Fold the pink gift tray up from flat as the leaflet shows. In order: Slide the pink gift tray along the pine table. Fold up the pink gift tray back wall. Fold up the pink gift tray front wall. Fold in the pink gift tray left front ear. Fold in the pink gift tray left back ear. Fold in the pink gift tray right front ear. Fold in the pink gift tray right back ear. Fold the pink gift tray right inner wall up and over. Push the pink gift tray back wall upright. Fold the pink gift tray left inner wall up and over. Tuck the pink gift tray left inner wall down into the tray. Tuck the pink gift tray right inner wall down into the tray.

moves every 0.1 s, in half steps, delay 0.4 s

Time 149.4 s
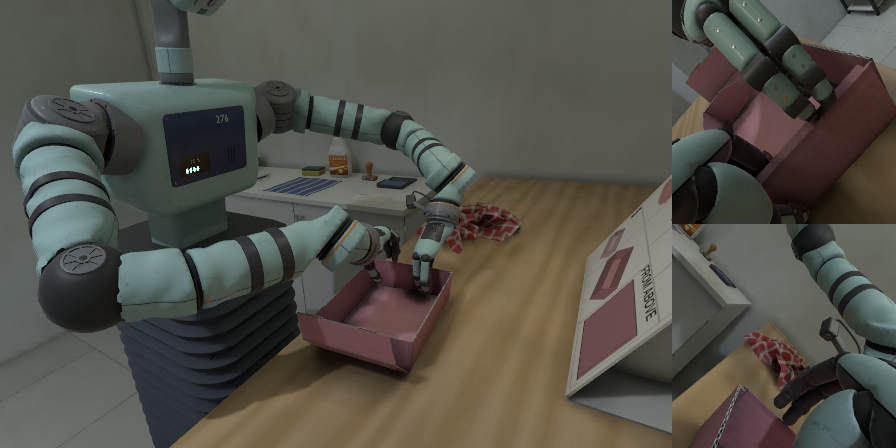C519 R517581408526589538550453573042t512511605i517568606m503564605e430550340 L535591406500600500551500586004t513465604i518450605m504449604e536532495

R496504499
R496506499
R496506499i500499499
Ri500498499
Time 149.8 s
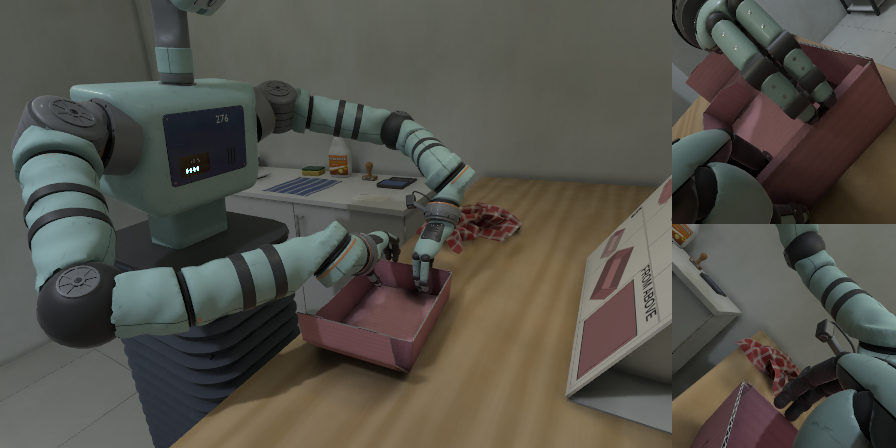C519 R517583408528586541549450571044t512511605i517568606m503568605e429552341 L535591406500600500551500586004t513465604i518450605m504449604e536532495

Ri500497499m500497500
Ri500496500
Rm500502500
Rm500515500
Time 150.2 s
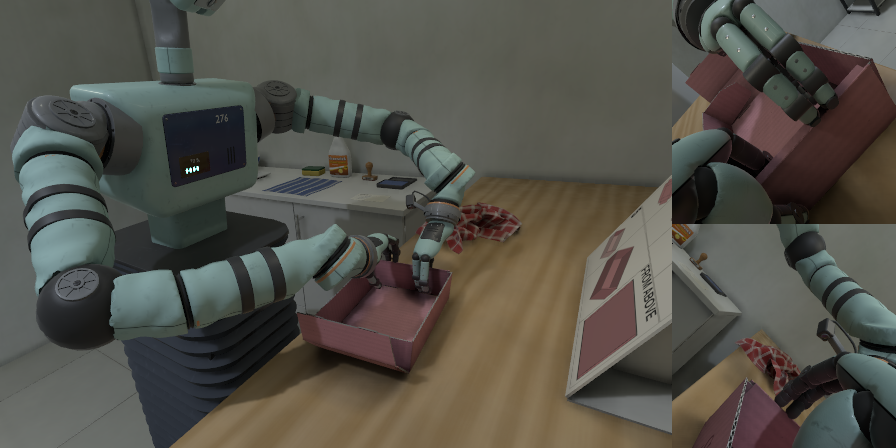C519 R516583408529586542549449571046t512511605i518570605m503570605e429553341 L535591406500600500551500586004t513465604i518450605m504449604e536532495

Rm500517500
Rm500517499
Rm500511499
Rm500504500
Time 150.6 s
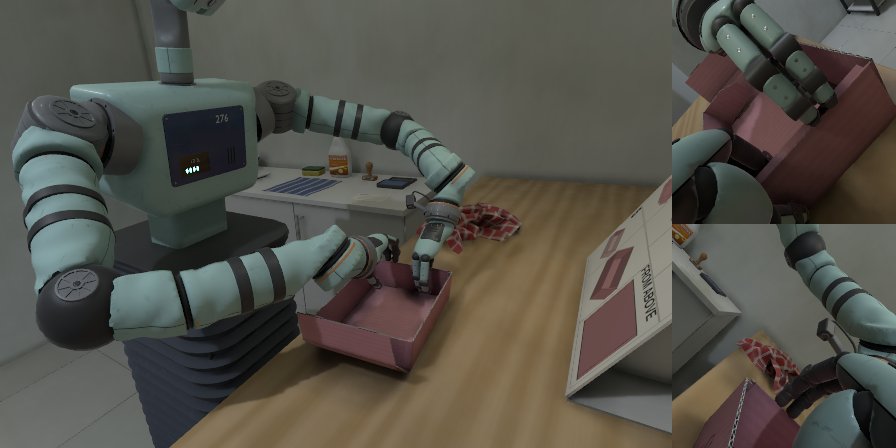C519 R516583408529586542549449571047t512511605i518570605m503571605e429553341 L535591406500600500551500586004t513465604i518450605m504449604e536532495

Rm500500501
Rm500498501
hold
Rm500499500
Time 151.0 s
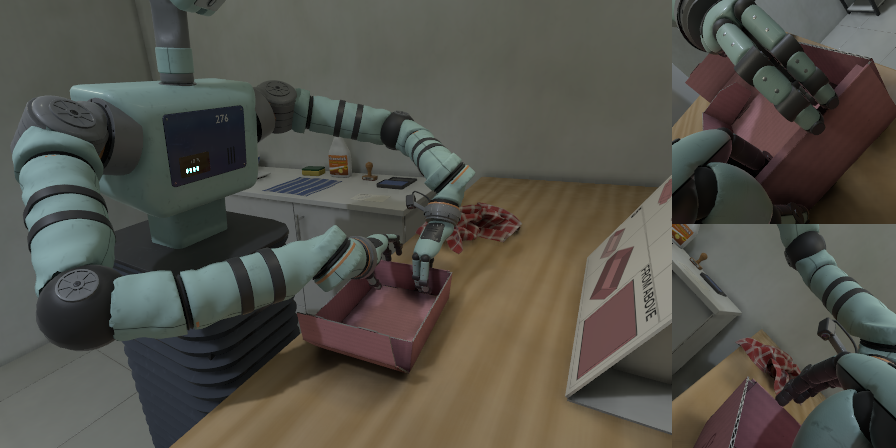C519 R516583408528586542549449571057t512511605i518570605m503591605e429553341 L535591406500600500551500586004t513465604i518450605m504449604e536532495

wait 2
R502496502498496500500
R504490501498490500500
R502490500
R500492498500498500500
R497494496
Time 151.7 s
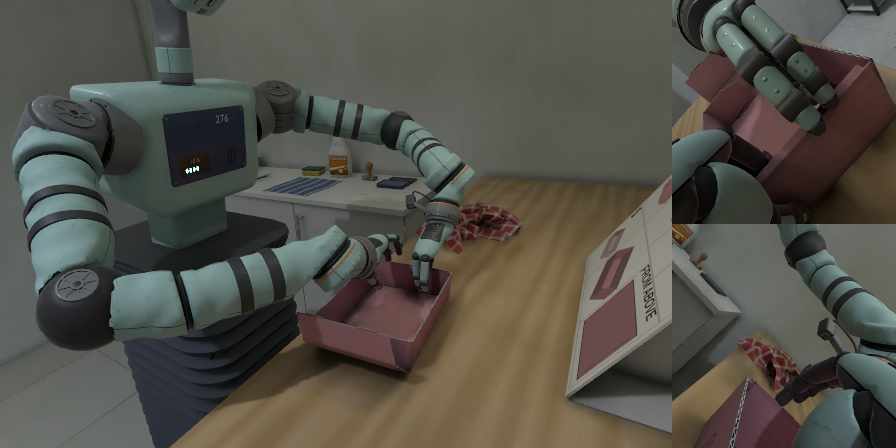C519 R516583408528586542548450572055t512511605i518570605m503589606e429552341 L535591406500600500551500586004t513465604i518450605m504449604e536532495

R497498496
R500500498
R498502500
R498504500
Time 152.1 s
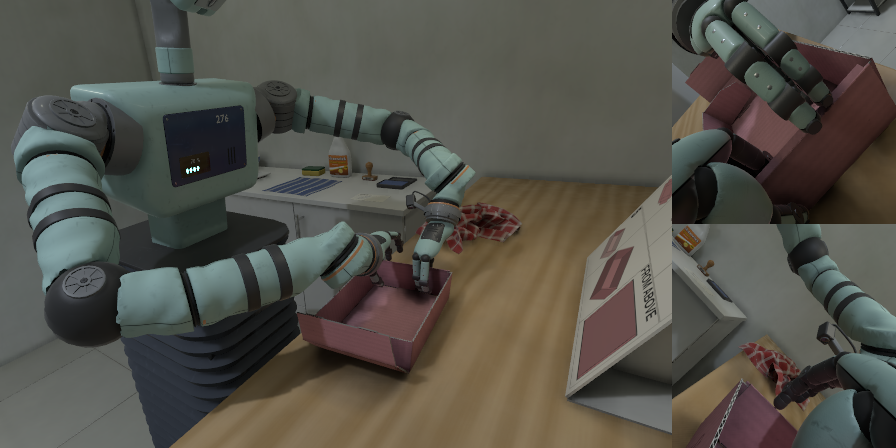C519 R517582407526587543546450573054t512511605i518566605m503589606e430552342 L535591406500600500551500586004t513465604i518450605m504449604e536532495

R496504499
R496506499
R498508498
hold
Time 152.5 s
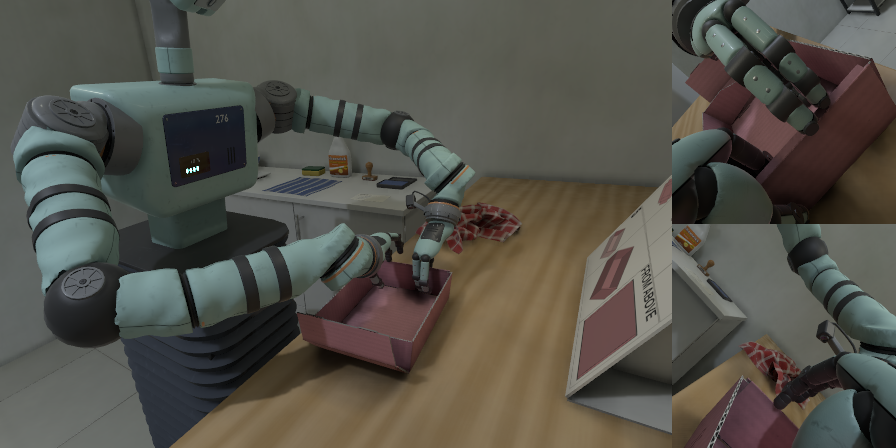C519 R517583407527586543546450573054t512511605i518567605m503589606e430553342 L535591406500600500551500586004t513465604i518450605m504449604e536532495

hold
R498504500
Ri500495500
hold
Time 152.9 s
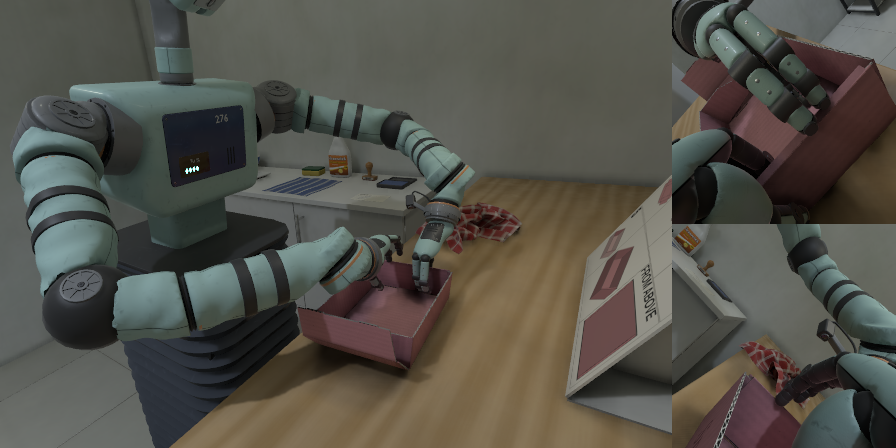C519 R517583406527586543546449573056t512511605i518571605m503589606e429553342 L535591406500600500551500586004t513466604i518450605m504449604e536532495

R498506500
R498508500
R496508499
R496510499
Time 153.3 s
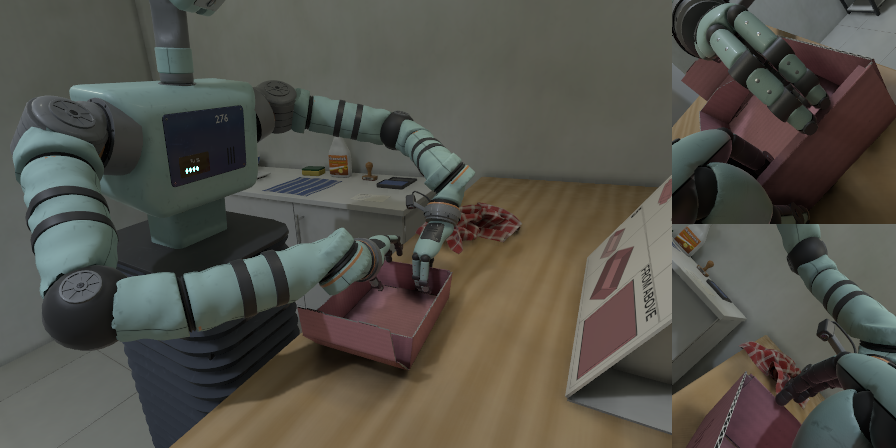C519 R517583406527586543546449573056t512511605i518571605m503589606e429553342 L535591406500600500551500586004t513466604i518450605m504449604e536532495

R498510498
R498512500
R498510500
hold
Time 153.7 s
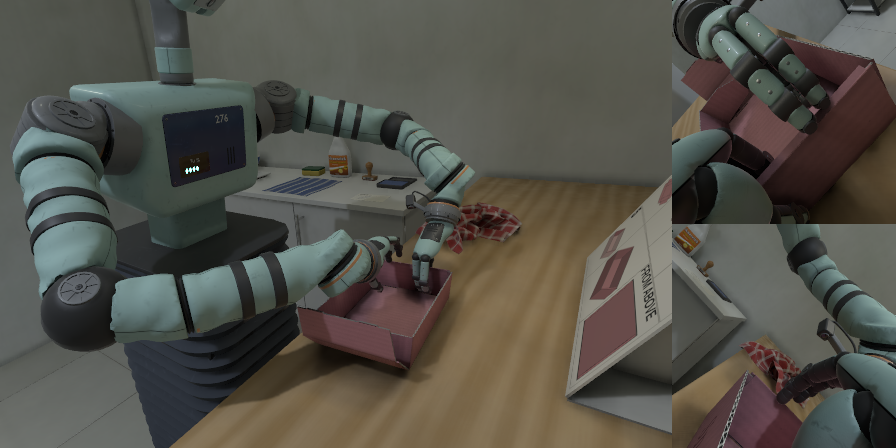C519 R516584406527586544546449573057t512511605i518574605m503589606e429554342 L535591406500600500551500586004t513466604i518450605m504449604e536532495

hold
R498506500491500505500
R498504500487500508500e519470489
R498504500485500508500
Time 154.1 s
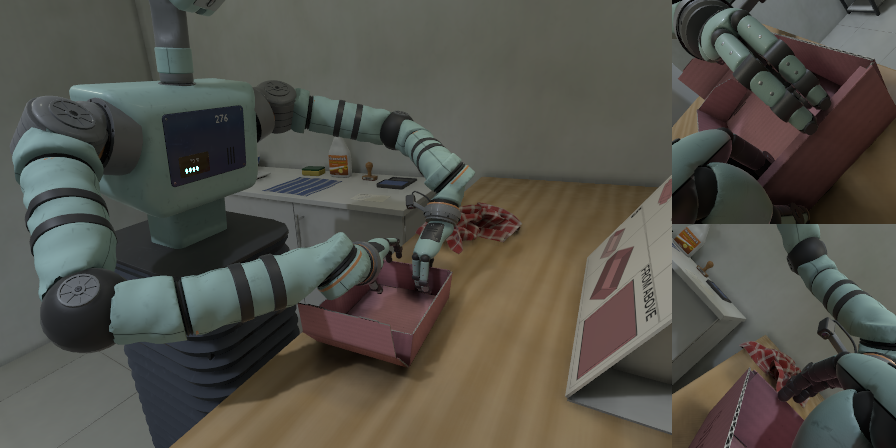C519 R516584406527586544545448573058t512511605i518575605m503589606e428554342 L535591406500600500551500586004t513466604i518450605m504449604e536532495

R498506500485500508500
R498506500485498508500
R498508500485498510500
R498510498485500508500
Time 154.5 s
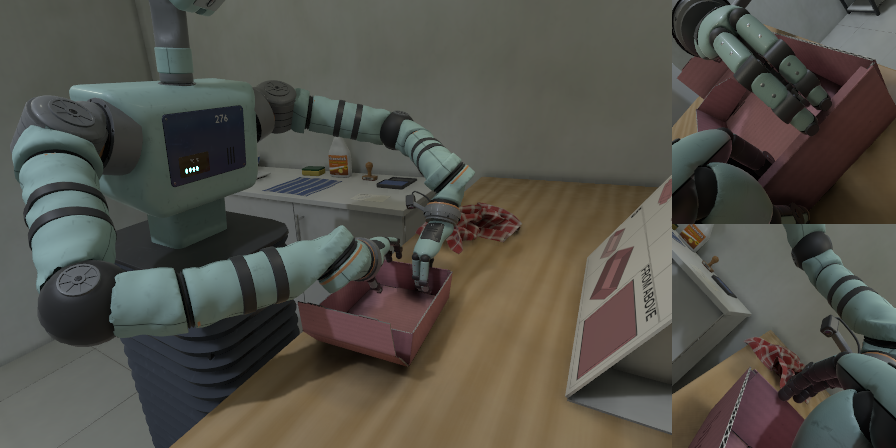C519 R516584405524589539547454575059t512511605i518577605m503589606e431550340 L535591406500600500551500586004t513466604i518450605m504449604e536532495

R498512498487500506500
R498512498491500505500
hold
hold
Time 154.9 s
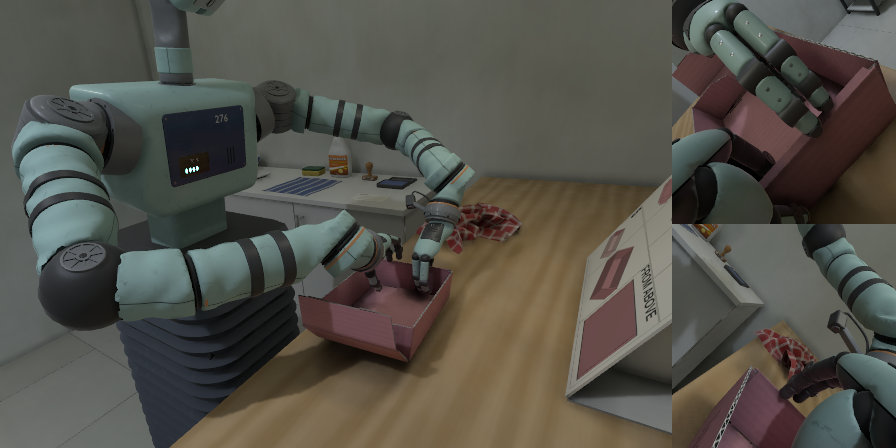C519 R516583405520593532549463579060t512511605i518579604m503589606e434544339 L535591406500600500551500586004t513466604i518450605m504449604e536532495

R498510500
R498506502
R498504502
R498502502
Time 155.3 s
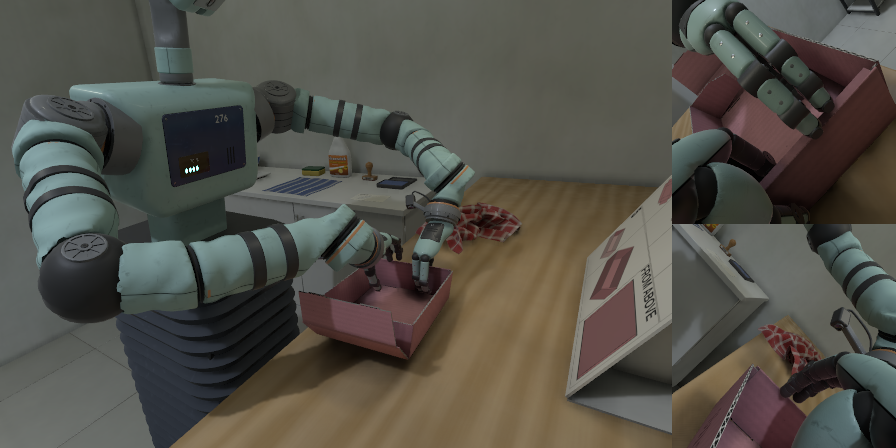C519 R516583405519594530549465579061t512511605i518580604m503589606e434543339 L535591406500600500551500586004t513466604i518450605m504449604e536532495

R498500502
R501500504
R501498504
R499496504
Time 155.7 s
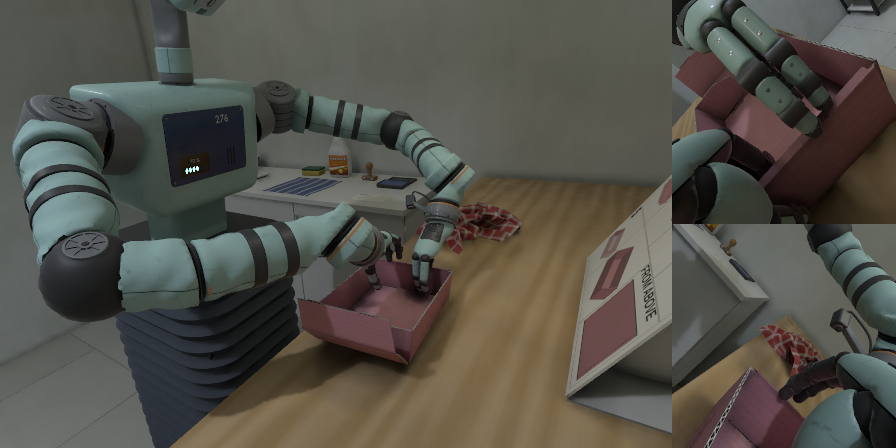C519 R516582405518594529549465580058t512511605i518575605m503589606e435542338 L535591406500600500551500586004t513466604i518450605m504449604e536532495

R499492504
R501490504
R498492502
hold
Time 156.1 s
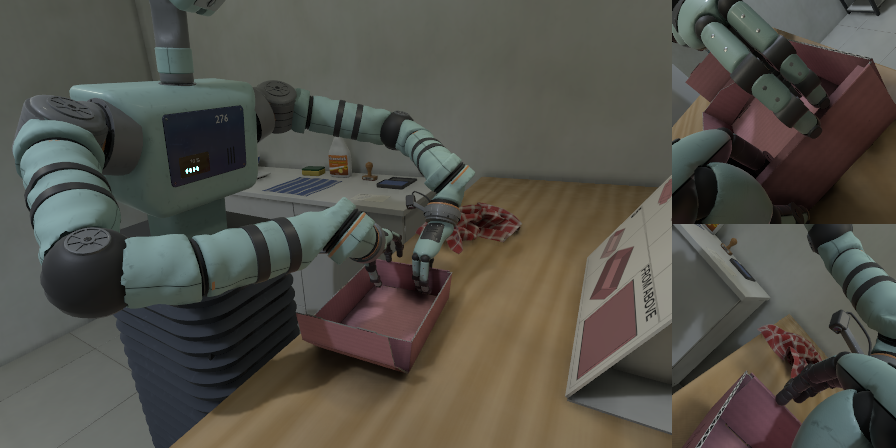C519 R516582406518594529550466580056t512511605i518570605m503589606e436541338 L535591406500600500551500586004t513466604i518450605m504449604e536532495

R498496500m500501500
hold
Ri500502501m500498500
R499494504496496503500m500492500
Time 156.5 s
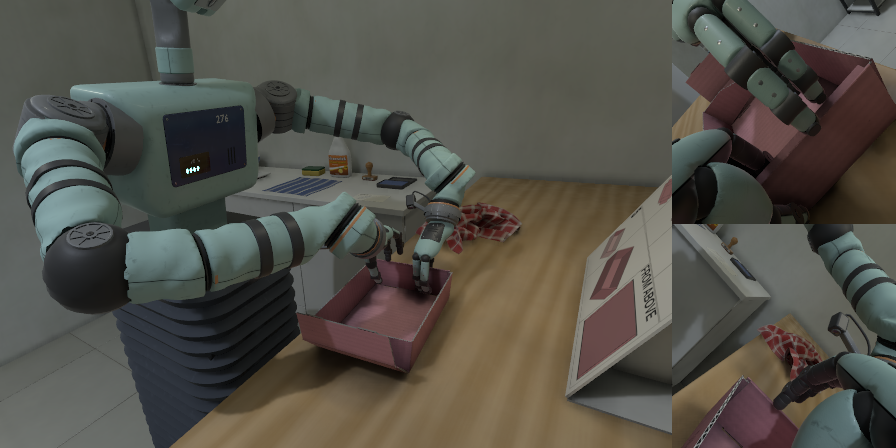C519 R517581406517594528550467580054t513511605i518566605m503589606e436540338 L535591406500600500551500586004t513466604i518450605m504449604e536532495

R499492504493494505500i500501500m500488500
R499494504493496505500m500489500
R498496502492498503500m500489500
R498496502494500503500t500499500
R496498503496500503500t501507499i500495499m500500499
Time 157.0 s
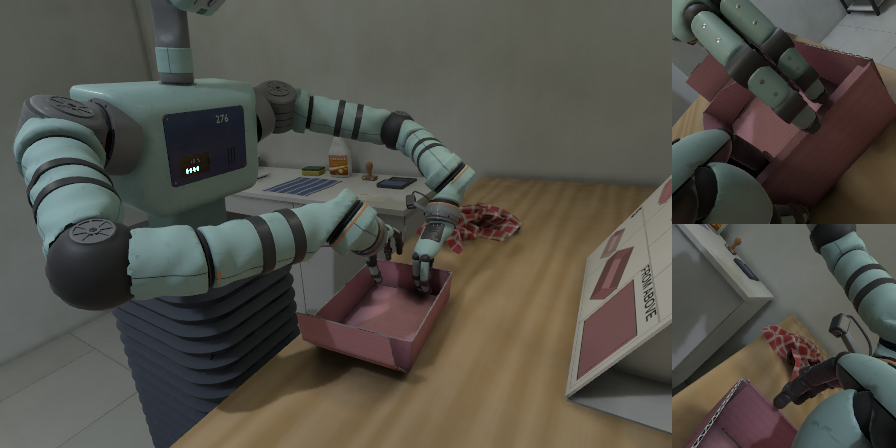C519 R517580407515595526548470582051t513511605i518568606m503582606e438538339 L535591406500600500551500586004t513466604i518450605m504449604e536532495

Rt500500499i500501500m500498500
R498500500498500500500t500501500i500499500m500498500
R498502500t500497500i500503500m500494500
R498502500
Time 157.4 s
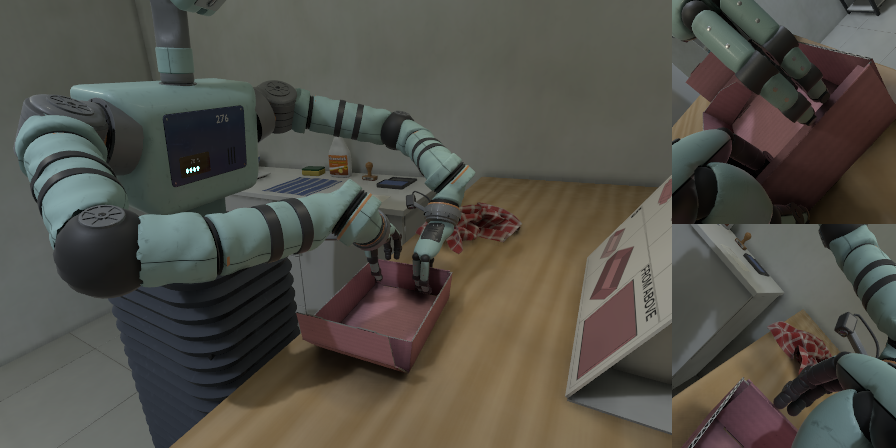C519 R517580407512597522548475584045t513512605i518566605m503573605e440536339 L535591406500600500551500586004t513466604i518450605m504449604e536532495

R496502499
R496506499t500499500
R495508497i500501501m500497500
R495510497m500496500
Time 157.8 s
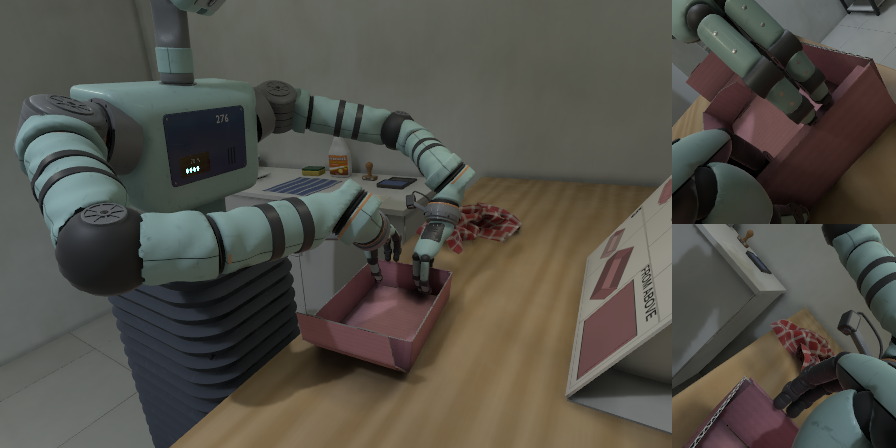C519 R517580407512597521549476584044t513512604i518567605m503570605e440536339 L535591406500600500551500586004t513466604i518450605m504449604e536532495

R495514497
R495516497i500499500m501494500
R495516497m501493500
Rm501491499
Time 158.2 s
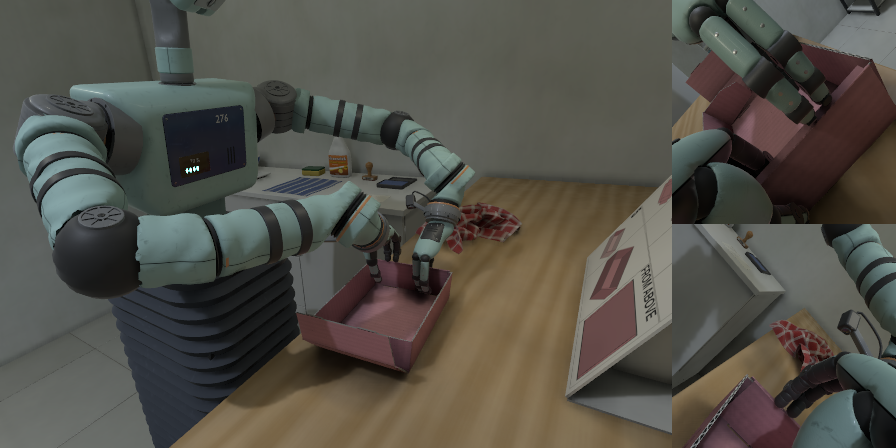C519 R516581406513597522548475584046t513511604i518569605m503571605e439537339 L535591406500600500551500586004t513466604i518450605m504449604e536532495

Ri500497500
Rm501489499
Ri500496500
Rm501488499 Lt502496498i500505498
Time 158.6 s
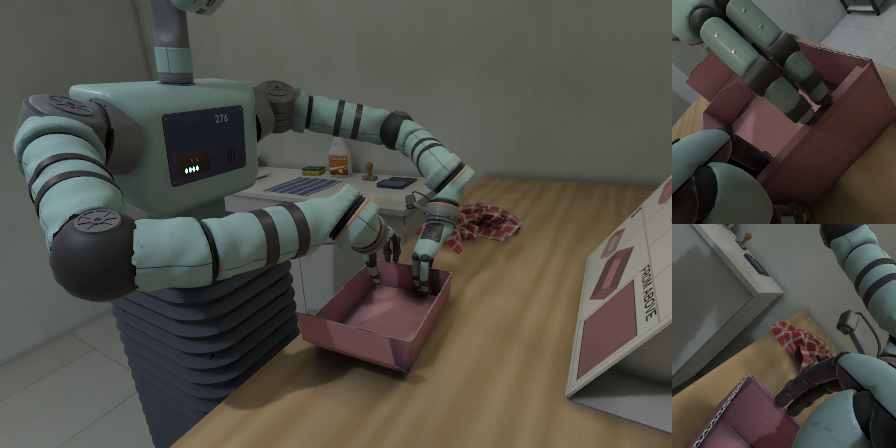C519 R516581406514596523548474584047t513511604i518570605m503572605e439537339 L535591406500600500551500586004t513465604i518450605m504449604e536532495

Rm501487499 Lt502491497i500509497m500502500
Ri500496500m501486499 Lt503484493i499513495m500504499
Lt503483492i499514494m500505498
Ri500495501m500485499
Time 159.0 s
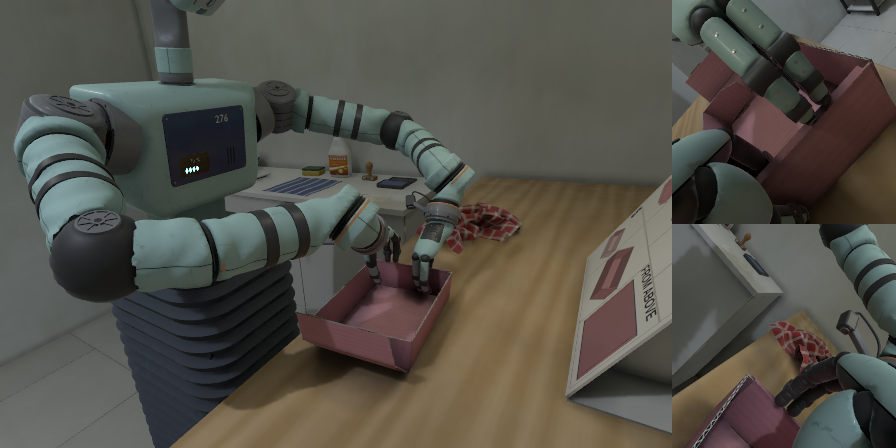C519 R516581406514596523548473583047t513511604i518569605m503572605e439538339 L535591406500600500551500586004t513465604i518450605m504449604e536532495

Lt502484493
Rm501485498
Rm501484498
hold
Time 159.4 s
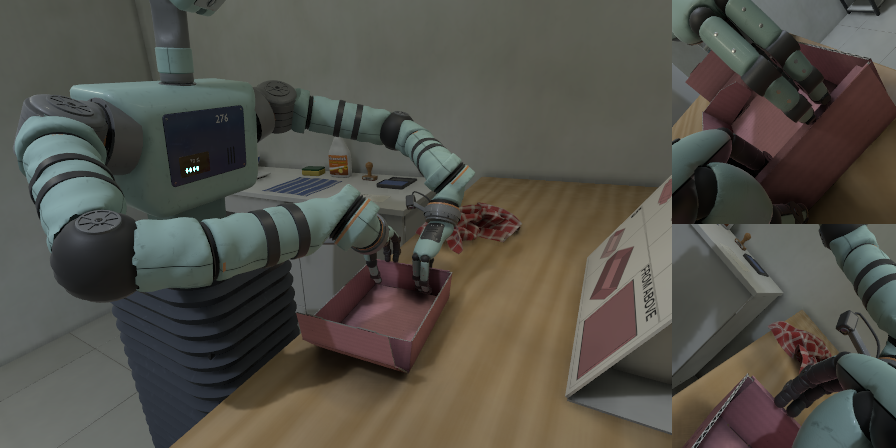C519 R516581406514596523548473583046t513511604i518568605m503571605e439538339 L535591406500600500551500586001t513464603i517450605m504450604e536532495

Ri500496499m501483497
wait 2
R493518495m500483496
R493520493
R493522491m501482496
R493524491
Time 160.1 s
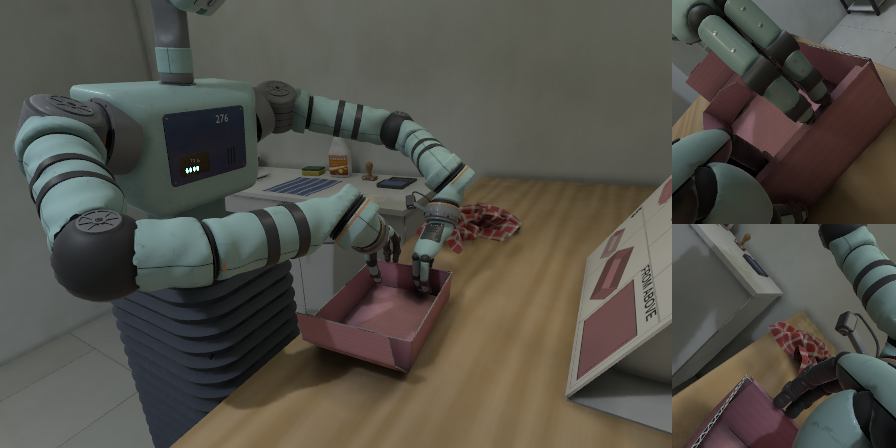C519 R516581407514596523548473583045t513511604i518567605m504570605e439538339 L535591406500600500551500586001t513464603i517450605m504450604e536532495

hold
R493524493m501480496
Rm501479496
hold
Rm501478496 Lt502486494
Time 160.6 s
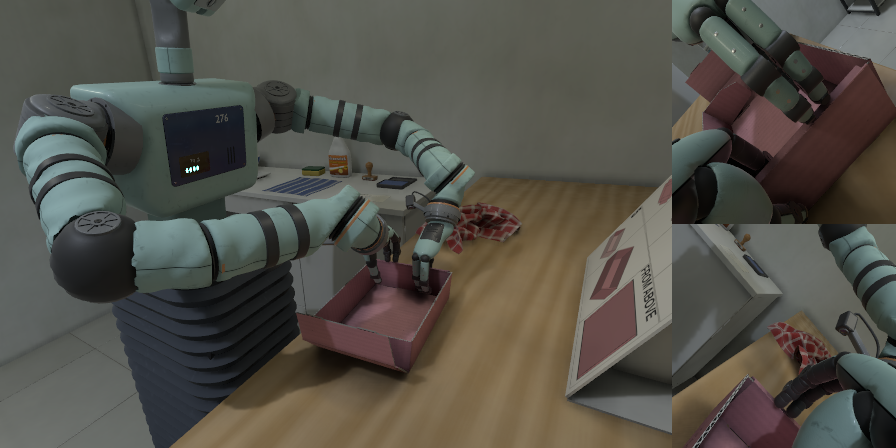C519 R516581406514596523548473583046t513511604i518568605m503571605e438538339 L535591406500600500551500586001t513464603i517450605m504450604e536532495

Lt502489496i499512496m500503499
Ri500495500m501477495 Lt502492497i500510496
Lt502494498i500509497m500502499
Rm501476495 Lt501495498i500508497
Lm500501499
Rm500475494 Li499507497
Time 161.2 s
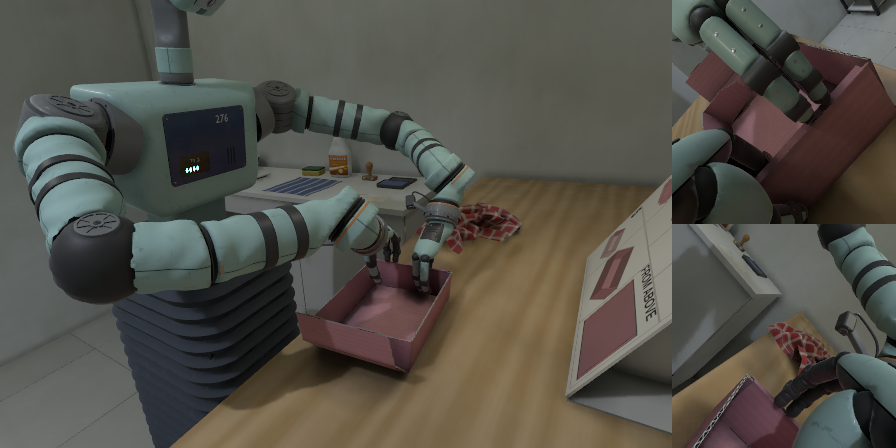C519 R516581406515596524548472583046t513511604i518568605m504571605e438538339 L535591406500600500551500586002t513464604i517450605m504449604e536532495

Ri500495500 Lt501496499i500507498
Rm500475494
Rm501475494 Li500506498
Rm501475494 Lt500498500i499503499m500501500
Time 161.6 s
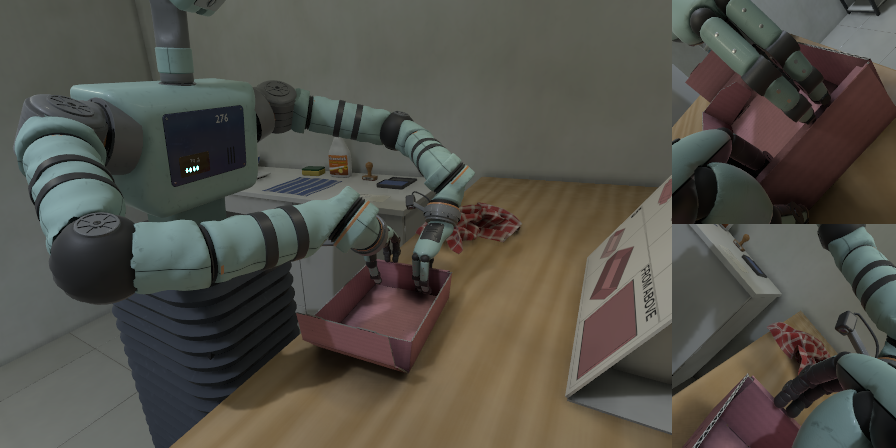C519 R516581406515596524548472583045t513511604i517568605m503569605e438538339 L535591406500600500551500586003t513465604i518450605m504449604e536532494

Lt500500499i499500500m500499500
Lt500501500i500499500
Rm501475494 Lt500502500i500499500m500498500
Lt500503500i500498499m500498500
Ri500490500m500510503 Lt500504500i500496500m500496500
Ri500487500m500517505 Lt500515500i500491500m500490500
Ri500485500m500517505 Lt500518500i500490500m500489501
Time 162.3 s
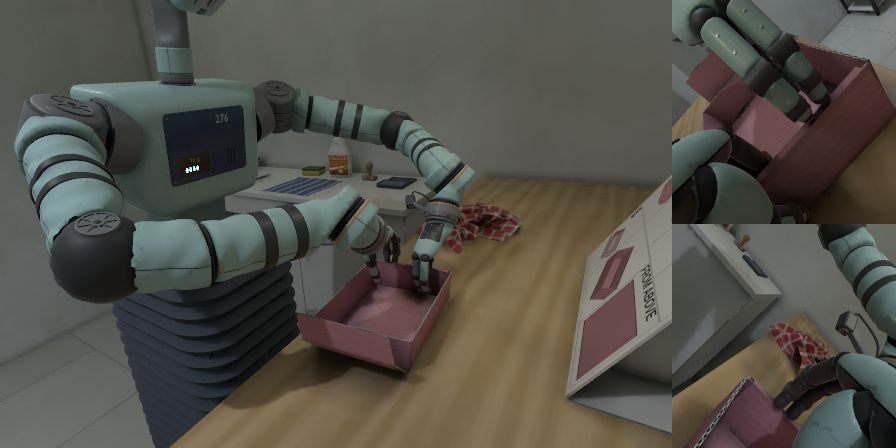C519 R516581406514596523548473583040t513511604i518570605m503557603e438538339 L535591406500600500551500586005t513466604i517448606m504448605e536532495

Ri500483500m500512502 Lt500514500i500493500m500492501
Ri500482500 Lt500506500m500498500
Ri500481499 Lm500501500
Ri500480499
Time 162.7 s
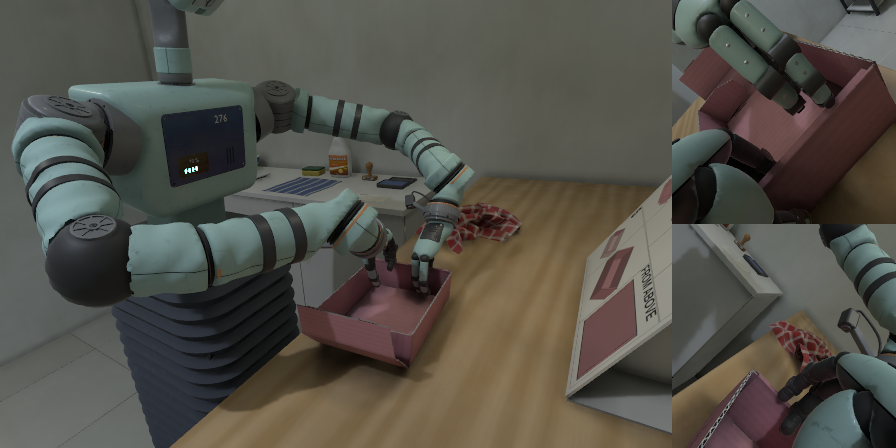C519 R516582405514596524548473583043t513511604i518575605m504559604e438539339 L535591406500600500551500586021t513475604i517442606m504441605e536532495

Ri500480499 L498498498500496500500
Ri500480498 L497496496500490500500e502490500
R498518500i500480498 L497496496500490500500
R498514500492498503500 L497496496
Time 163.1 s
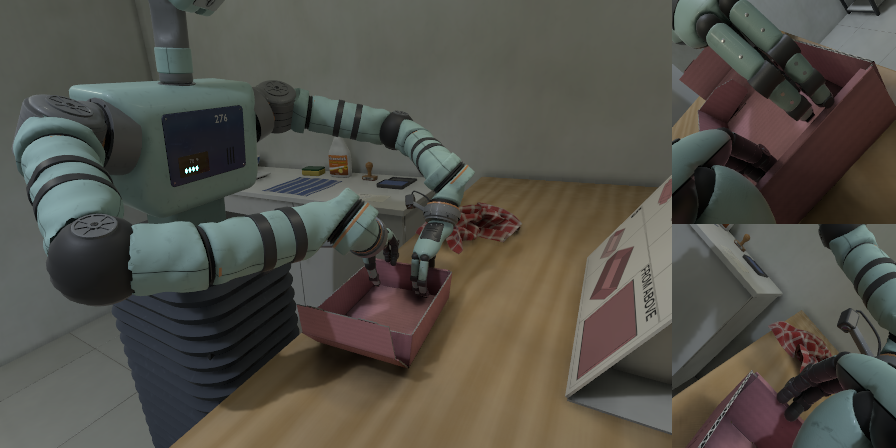C519 R516581406514596524548473583046t513511604i518573605m504567605e438538339 L535591406500600500551500586035t513484604i517437606m504437605e536532495

R498510502i500480498 L498494498
R498506502
R498504502i501482497 L498492500
R498500502 L498492500
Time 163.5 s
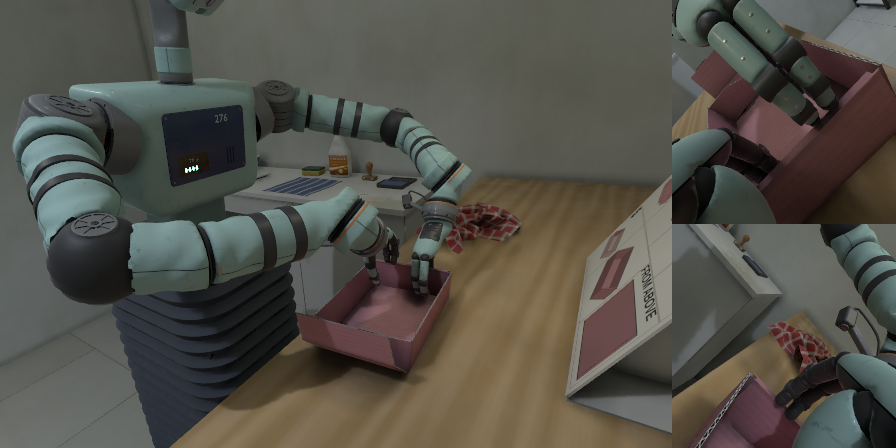C519 R516581406514596524548473583045t513511604i517570605m504567605e438538339 L534590405500600500546500589035t513484604i517437606m504437605e536530495

R498492500i500487497 L498492500
R496484499i500494498
R496482501i500505501 L498494500
Ri500514502
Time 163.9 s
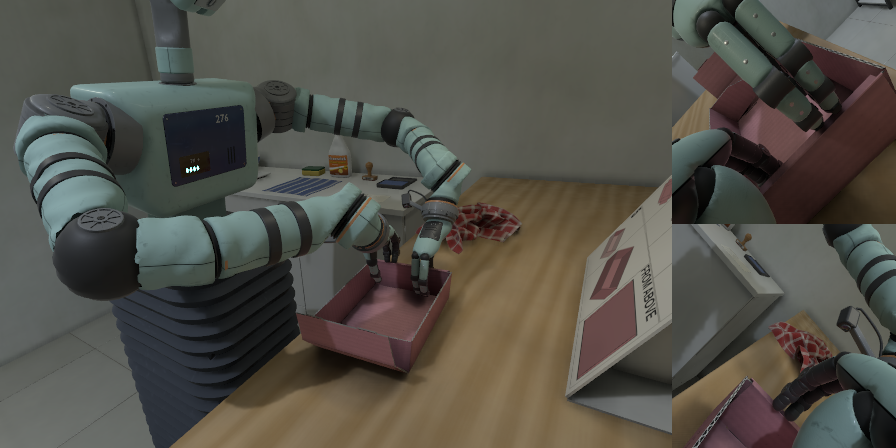C519 R516580407513597522548474584040t513511604i518561605m504567605e440537339 L534589405500600500547500589035t513484604i517437606m504437605e536530495

Ri499514502
Ri499510501
hold
hold
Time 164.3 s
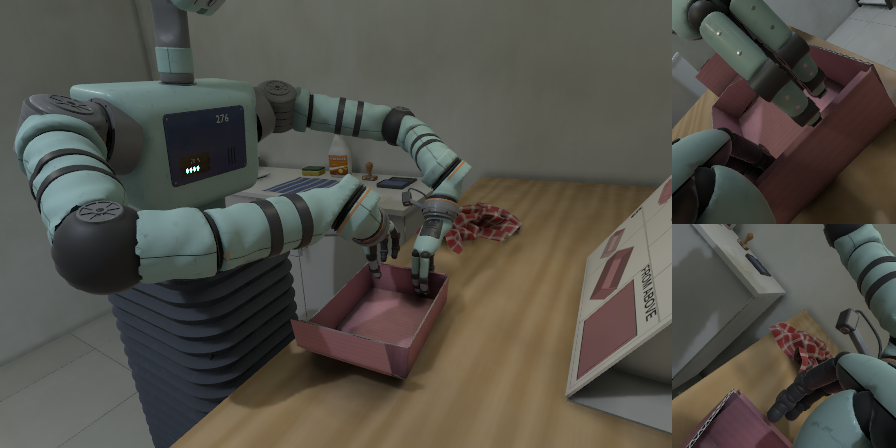C519 R516578407512597521548476584037t513511604i518555604m504567605e440535339 L534589405500600500547500589035t513484604i517437606m504437605e537529495

hold
L496498503
hold
R498498500
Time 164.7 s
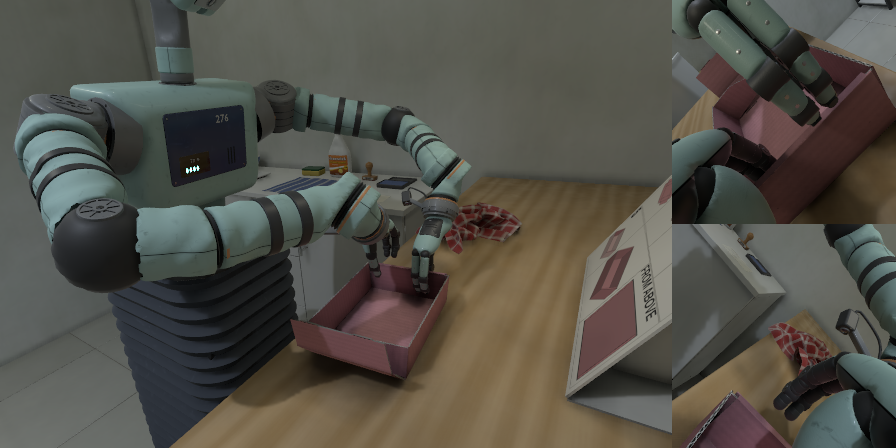C519 R516578407512597521548476584043t513511604i517567605m504567605e440535339 L534589405500600500547500589035t513484604i517437606m504437605e537529495

L498498500
hold
R495490495t500505500i500496500m500496500 L496494499t500504500i500496500m500496500
R487466480502504500500t500506500i500495500m500495500 L493484495t500505500i500495500m500495500
R476448461504506497500t500502500i500498500m500498500e467470468 L491472493m500496500
R467448440506504497500t500510498i500494499m500497499 L489460492
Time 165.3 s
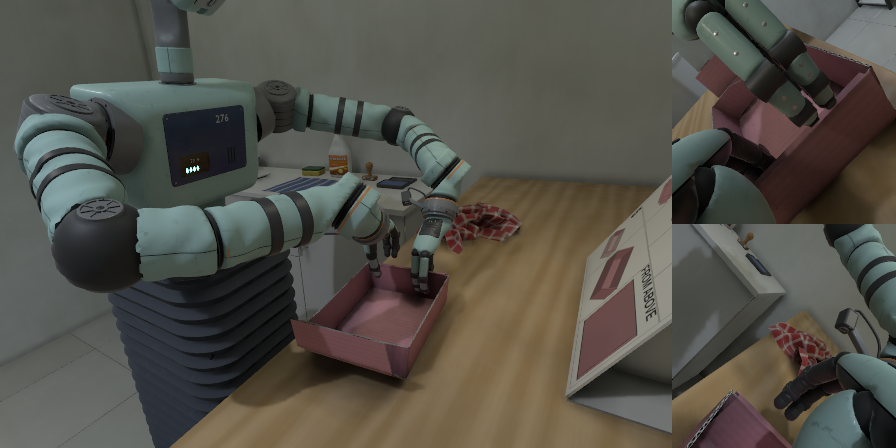C519 R516578407512597521548476584044t513511604i517567605m504567605e440535339 L534589405500600500547500589035t513484604i517437606m504437605e537529495

R462456423t500502500i500498500m500498500 L488450490
R464466408504500497500t500508499i500494499m500496499 L486448488
R469476401504498497500t500497501i500502501m500500501 L479454481
R477484398504498499500i500502501 L463472467
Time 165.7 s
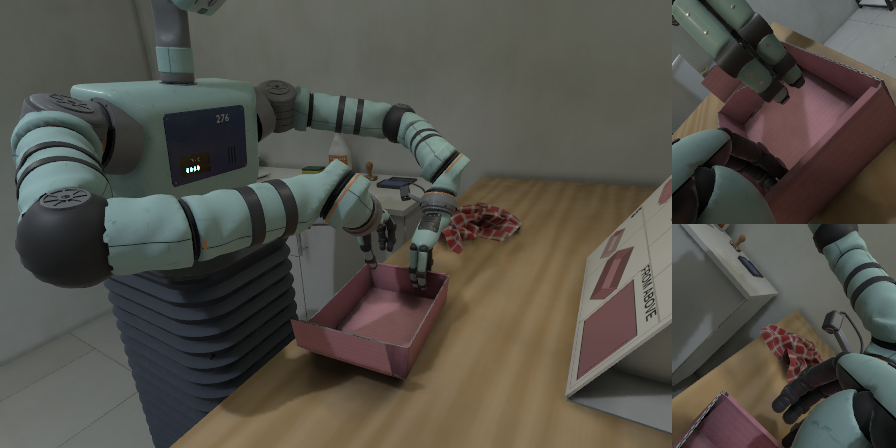C519 R512569398514596523550473582034t513516604i517563605m504564605e433529332 L533583404500600500547500589044t513489604i517432606m504432605e537526495

R481490396506500499500 L447490457
R480494394504500497500 L439508456
R479496396502500498500e475496492 L438522461
R475498399e481494493 L445536472500498500500
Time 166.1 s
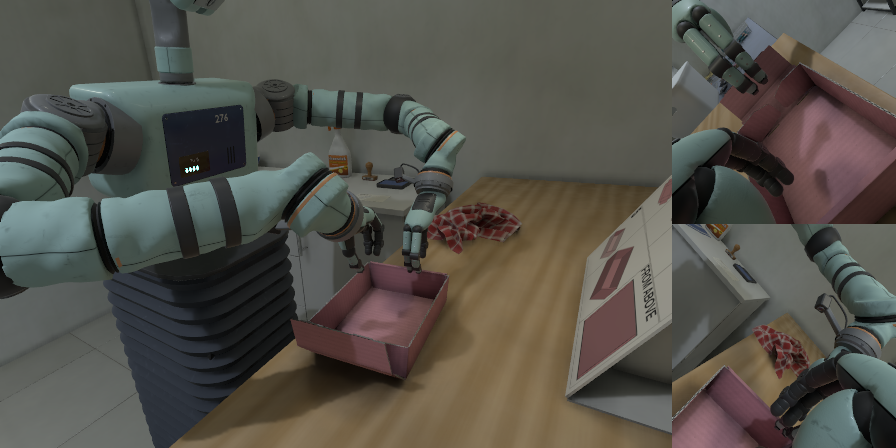C519 R506564377516595525550470582030t513518604i517561605m504562605e420528326 L528575399500600500547500588044t513489604i517432605m504432605e538521491

R471500401500500500500e486508498 L455544480
R471504409e491524505 L468548490
R468510420500500500500e495526507 L479544497
R472518444502500500500e499528506 L490534501
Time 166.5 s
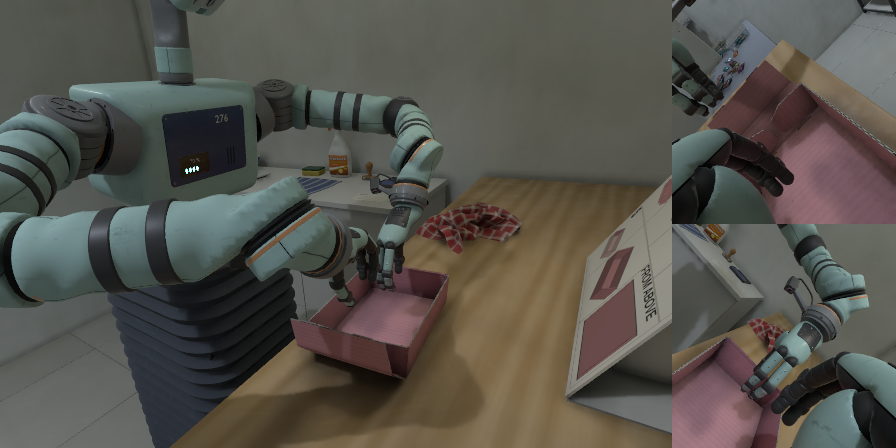C519 R502563353517595528549467581033t513517604i517562606m504562606e412528324 L515580390500600501546499589044t513489604i517432605m504432605e536524481

R479526467e503532508 L496522503
R487530482500500500500e508534511 L498514502
R495530491e510530513 L500508502
R498530498e512524510 L501504504
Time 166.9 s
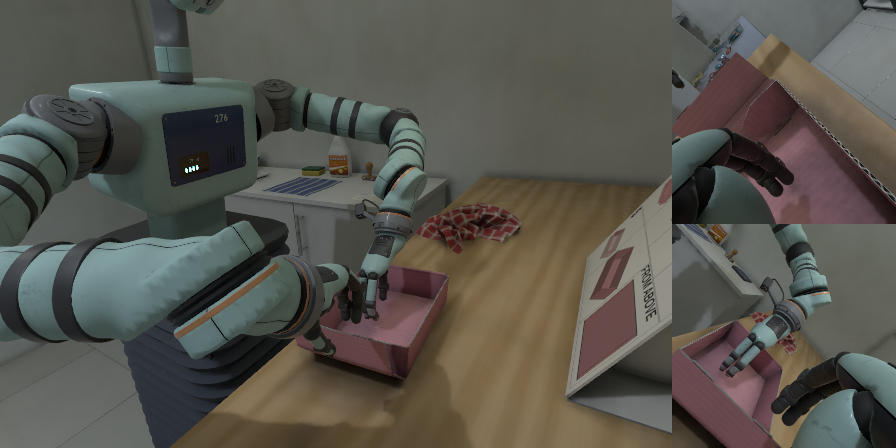C519 R495566336518594529549466580033t513517604i517562606m504562606e409533325 L511590388500600500546500589044t513489604i517432605m504432605e534530478

R498528502 L501506504
R501520504 Li501500500
R503512506
hold
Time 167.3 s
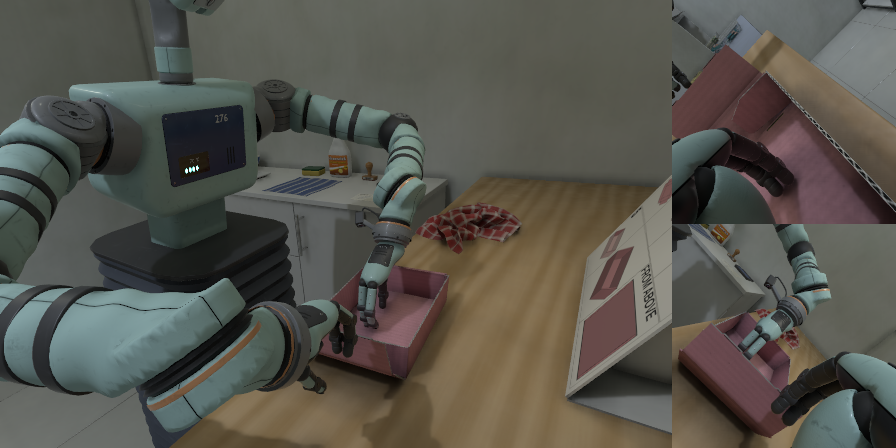C519 R494573333518594530549465580033t513517604i517562606m504562606e410539327 L510592388500600500546500589044t513489604i517432605m504433605e534532478

hold
hold
hold
hold
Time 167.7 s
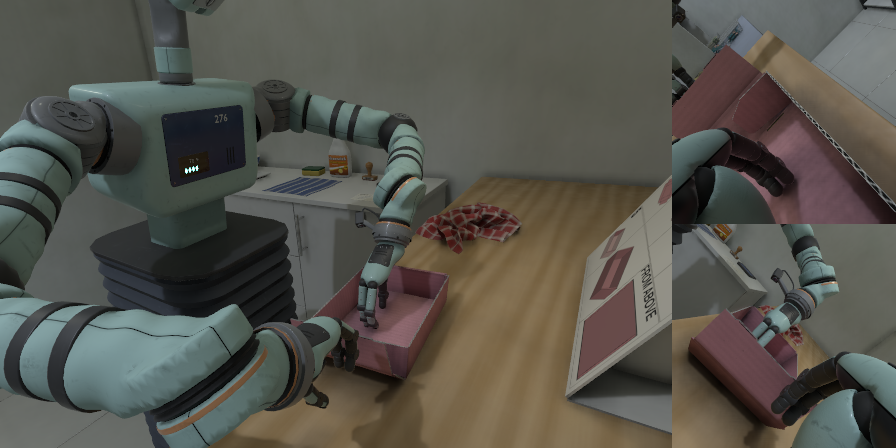C519 R494576333518594529549466580033t513517604i517562606m504562606e410541328 L511592388500600500546500589044t513489604i518432605m504433605e534532478

Lm499499500
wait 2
R514496526 Lt499499501
R528496551 Lm500499501
R534494564
R536494569
R538498567
R536504564500498500500
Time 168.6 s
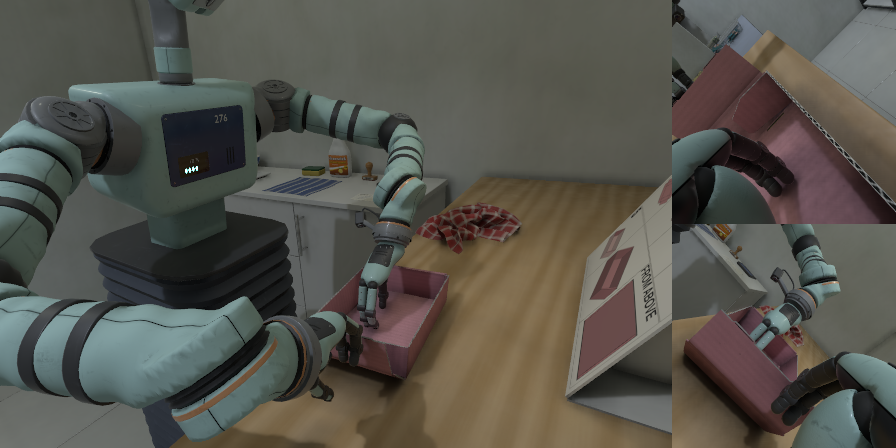C519 R497576338518594529549466580033t513517604i517562606m504562606e412542329 L511592388500600500546500589044t513489605i518432605m503432605e534532478

R528510555496498503500m499500499 Lt499500499m501500500
R522512541492500503500
R515514530487502508500
R509514519480500513500i501502500
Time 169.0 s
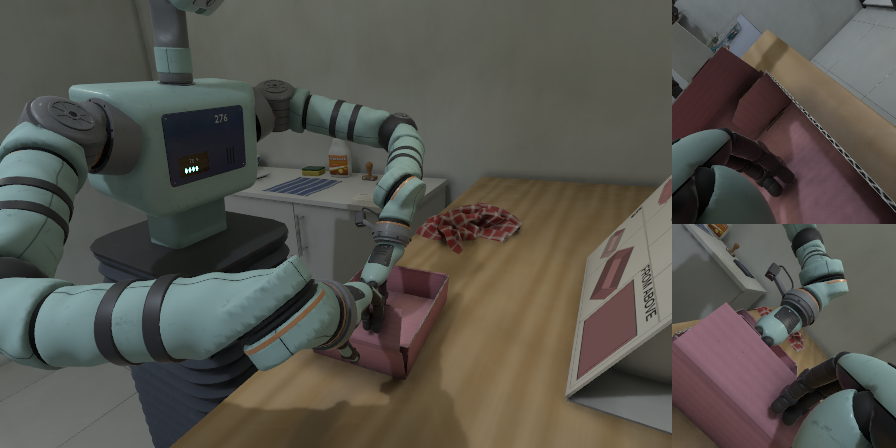C519 R505577353517594529549466581033t513517604i517562606m504562606e417545332 L511592388500600500546500589044t513489605i518432605m503432605e534532478

R506514513474500516500 Li499500500
R503516510470500516500m501500501
R503518506474500514500 Lm500500501
R503516504483500511500 Lt499500500
